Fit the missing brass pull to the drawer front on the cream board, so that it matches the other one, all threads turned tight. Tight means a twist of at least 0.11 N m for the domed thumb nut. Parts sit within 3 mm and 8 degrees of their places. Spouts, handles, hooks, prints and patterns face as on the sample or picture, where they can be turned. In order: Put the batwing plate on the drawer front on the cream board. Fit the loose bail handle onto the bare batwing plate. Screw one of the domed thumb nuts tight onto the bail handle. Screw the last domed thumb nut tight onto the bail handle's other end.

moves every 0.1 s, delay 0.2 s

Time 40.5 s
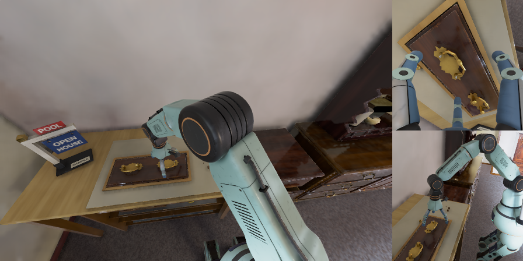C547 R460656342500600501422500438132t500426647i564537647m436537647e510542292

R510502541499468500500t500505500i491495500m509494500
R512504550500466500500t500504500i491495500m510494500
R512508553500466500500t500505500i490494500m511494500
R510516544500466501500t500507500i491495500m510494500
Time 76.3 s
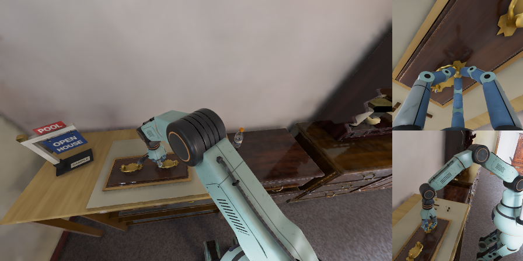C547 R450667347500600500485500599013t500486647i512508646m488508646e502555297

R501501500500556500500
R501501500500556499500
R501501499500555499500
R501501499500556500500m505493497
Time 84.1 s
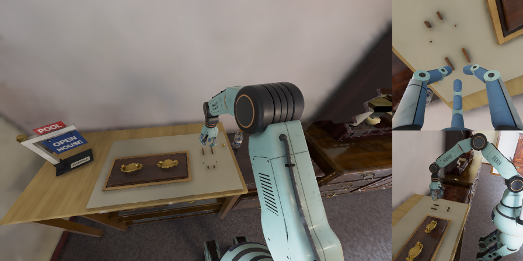C547 R524657375500600499431500573026t500479647i518510647m482511647e539544306

R538515515500450500500
R526520510500456500500
R512519505501469499500
R504514502501482499500
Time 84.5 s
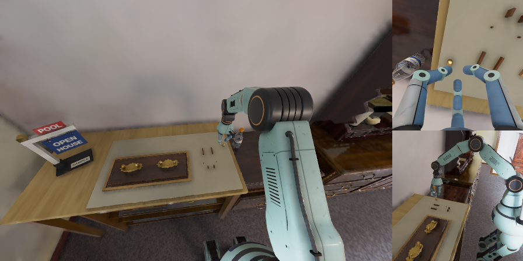C547 R546662383499600499400499494026t500479647i518510647m481511647e550551313

R501507500500492500500
R500502500500498500500
hold
hold
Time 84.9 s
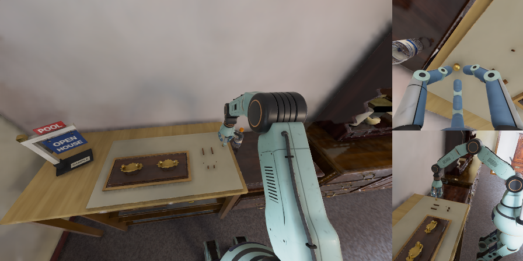C547 R549667384500600499404500471026t500479647i518510647m481511647e550553314

R499506501
R499512502
R499516503
R499517503
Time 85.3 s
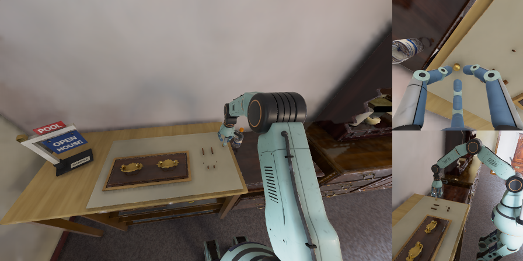C547 R548669385500600500404500471026t500479647i518510647m481511647e550555315

R499514501
R500509500
R500505500
hold
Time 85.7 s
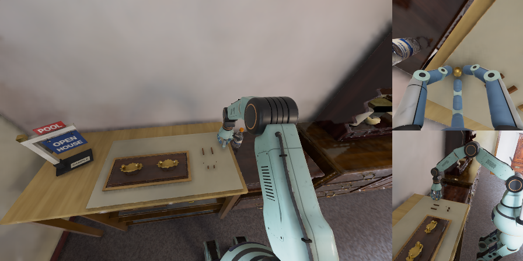C547 R548675385500600499404500471026t500479647i518510647m481511647e550559317

hold
Rt500505500i495498500m505497500
hold
Rt500505500i495497500m505497500
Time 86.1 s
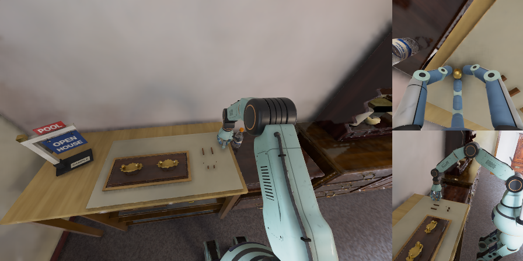C547 R548676385500600500404500471024t500480647i517510647m482510647e550559318

Rt500505500i495497500m505497500
Rt500505500i495497500m505497500
Rt500502499i496498498m504498498
Rt500505497i492495495m508496495
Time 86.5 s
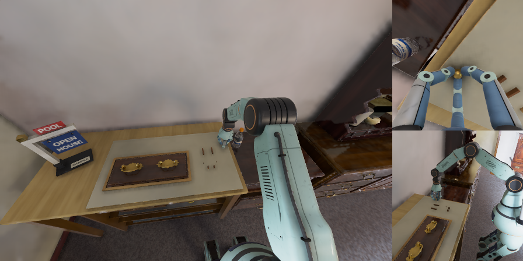C547 R548676385500600500404500471015t500485647i513508648m487508648e550559318

Rt500508495i488493492m511493492
Rt500509495
Ri489494494m511494494
hold
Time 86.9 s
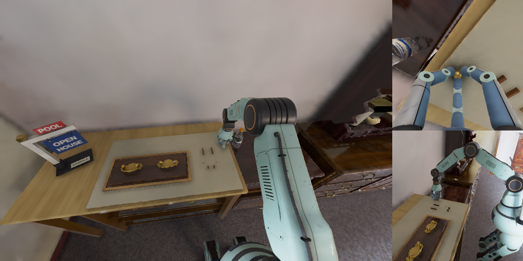C547 R548676385500600500404500471012t500486646i512507646m488506646e550559318

hold
R500493500500497500500
R500486500500492500500
R498476498500486500500
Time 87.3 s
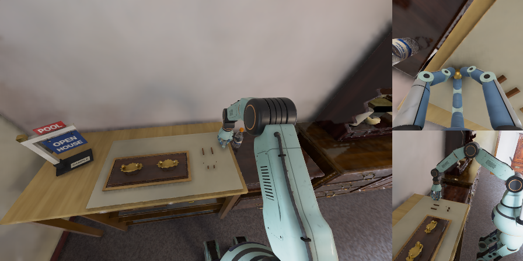C547 R548675385500600500405500469012t500486646i512507646m488507646e550558317

R492470496500481500500
R478470490500478500500
R464476482500476500500
R453486477500475500500
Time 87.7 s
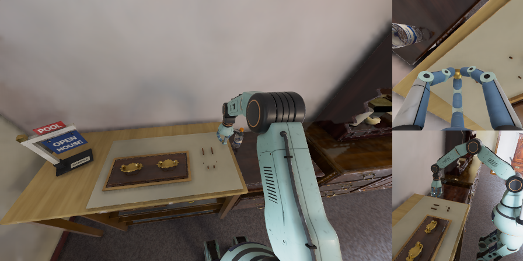C547 R543664383500600500416500445012t500486646i512507646m488507646e547550312

R447495475499475500500
R446500474499475500500
R445501474500475501500
R445500474500475501500
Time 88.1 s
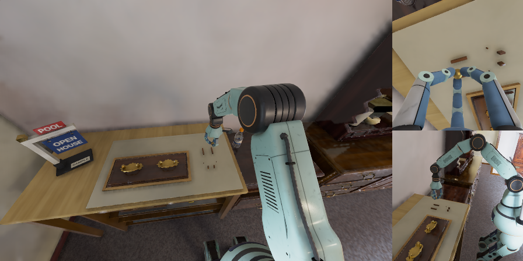C547 R521660373501600500443500418012t500486646i512507646m488507646e537544306

R447500474500475500500
R446500474499475500500
R446500474499476501500
R448500475500476501500
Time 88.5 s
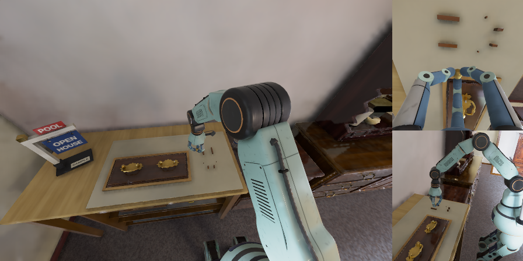C547 R497660361501600500479500402012t500486646i512507646m488507646e526542301

R450500476500475501500
R456502479500476500500
R466504484500479500500
R477507490499485501500m511496494
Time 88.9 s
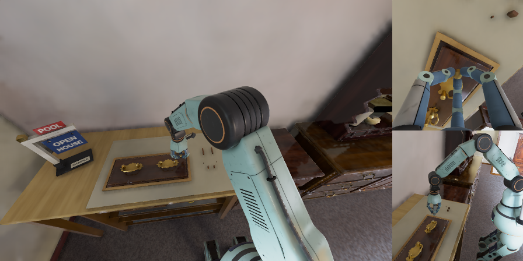C547 R475660351501600501515500401012t500486646i512507646m488507646e516543296

R486508494499490501500
R494505497
hold
R500500500
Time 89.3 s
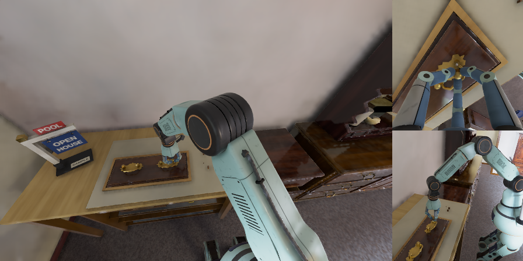C547 R468663347500600500532500405012t500486646i512507646m488507646e512545296

hold
R501500501500499500500
R502502504500495500500
R504504506500490500500
R504505505500487500500
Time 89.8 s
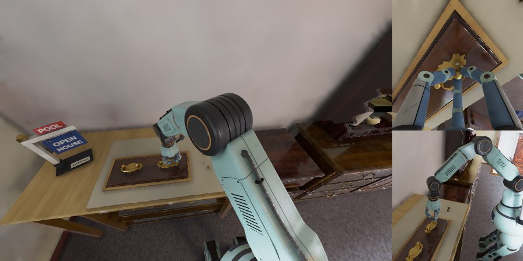C547 R468663348500600500533500406012t500486646i512507646m488507646e512546296

R502505503500488500500
R501504502500493500500m510494495
hold
R500500500
